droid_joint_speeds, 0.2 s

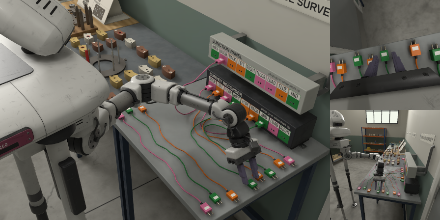R joints -24 82 87 106 -92 -66 18, 652 -346 32, -7 -49 -87, -99 14 -1, 38. Torso joints 617. Base. Camera -122 -757 941, 54 58 -60, 73 -68 0

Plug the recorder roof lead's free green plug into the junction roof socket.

[0.02, -0.08, 0.07, -0.03, 0.09, 0.05, 0.02, 0.66, 0.000, 0.000, 0.000, 0.00]
